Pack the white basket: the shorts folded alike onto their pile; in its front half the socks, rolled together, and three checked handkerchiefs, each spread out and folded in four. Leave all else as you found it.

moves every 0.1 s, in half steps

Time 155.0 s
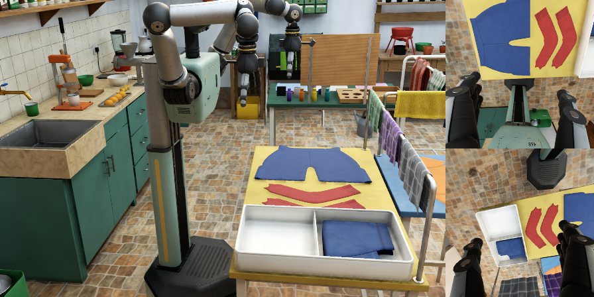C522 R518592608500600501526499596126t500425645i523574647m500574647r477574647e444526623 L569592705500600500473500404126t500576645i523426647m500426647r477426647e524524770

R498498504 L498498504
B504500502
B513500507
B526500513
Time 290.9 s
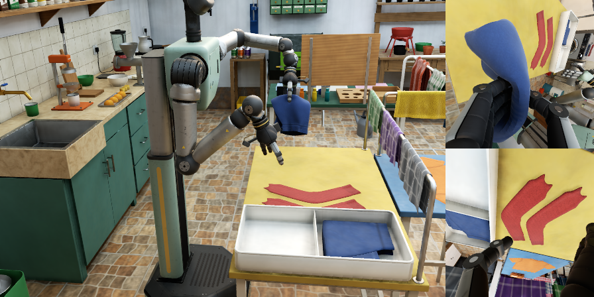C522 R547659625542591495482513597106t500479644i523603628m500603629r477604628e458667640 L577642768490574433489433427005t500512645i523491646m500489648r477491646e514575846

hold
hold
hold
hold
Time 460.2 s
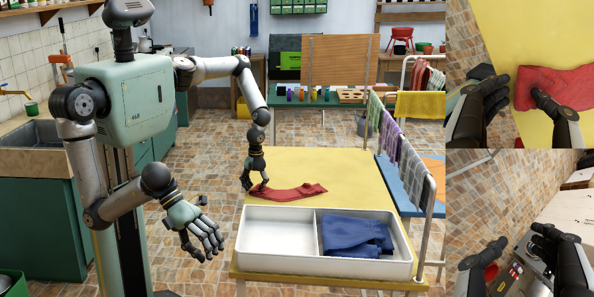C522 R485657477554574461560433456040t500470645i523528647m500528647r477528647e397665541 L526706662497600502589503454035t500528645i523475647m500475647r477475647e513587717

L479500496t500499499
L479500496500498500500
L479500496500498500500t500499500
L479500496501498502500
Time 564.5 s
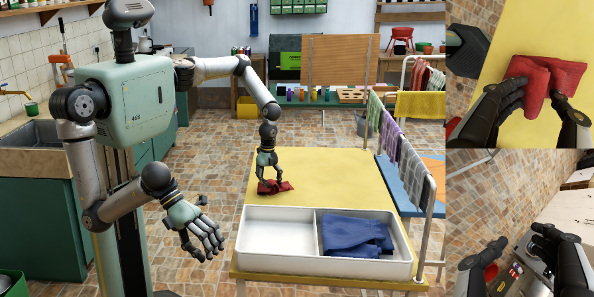C522 R485657477554574461560433456040t500470645i523528647m500528647r477528647e397666539 L539702661497600499597504525046t500563646i523504645m500500644r477500645e514587716

L503488500t500505499
L504480502t500504499
L504480502t500504499
L503480500
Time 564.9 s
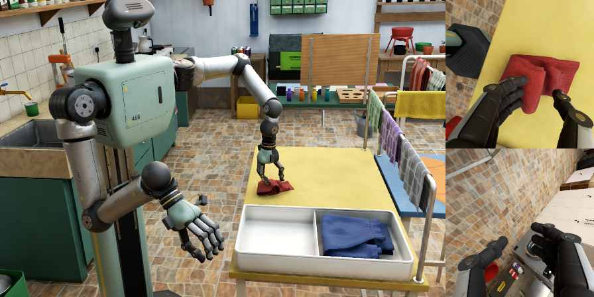C522 R485657477554574461560433456040t500470645i523528647m500528647r477528647e397666539 L540698662497600499597504525050t500568645i523504645m500500644r477500645e513586717

L504480499t500503500
L503484500
Lt500502500
L500496500
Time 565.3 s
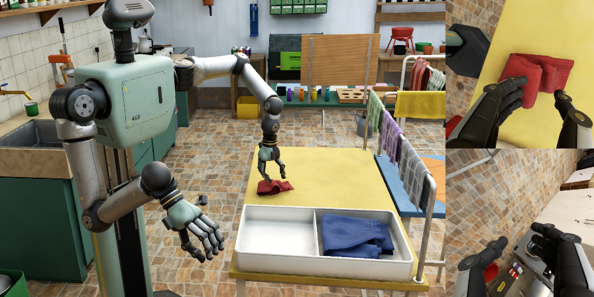C522 R485657477554574461560433456040t500470645i523528647m500528647r477528647e397666539 L541696662497600499597504525053t500570645i523504645m500500644r477500645e512585718

hold
hold
L494492499502504496500t500471501i500471502m500469502r500470502
L492484499504508492500t500468500i500465502m500470502r500463502
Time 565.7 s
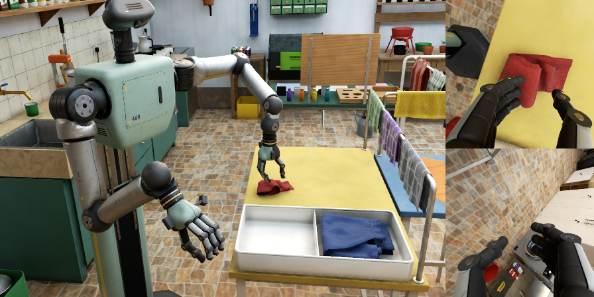C522 R485657477554575461560433456040t500470645i523528647m500528647r477528647e397666539 L541695662499600500597502523054t500560647i523493646m500488646r477488647e512585718

L492482499502508490500t500476499i500461501m500466501r500467501
L490482498501508489500t500491498i500475500m500477500r500477499
L490486498501510489500i500484499m500485500
L489488499502510490500
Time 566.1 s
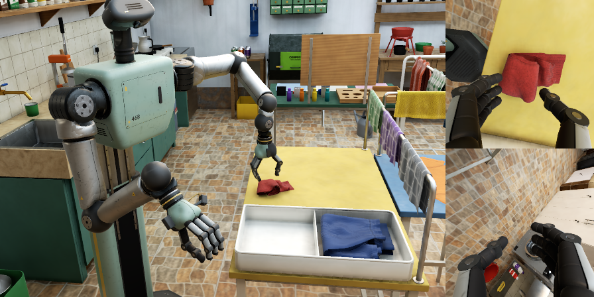C522 R485657477554574461560433456040t500470645i523528647m500528647r477528647e397666539 L539692662506600501598493516066t500544645i523461647m500460647r477459646e509585720

L487490500502508490500r500497500
L484492500501508489500i500498500
L483492498501508489500
L480492498501508489500
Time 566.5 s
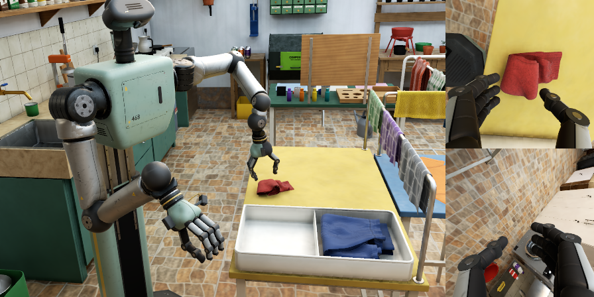C522 R485657477554574461560433456040t500470645i523528647m500528647r477528647e397666539 L537690662515599502598485510068t500544645i523458647m500458647r477458647e507584722

L480494498501508489500
L480496498501508489500
hold
L494498499
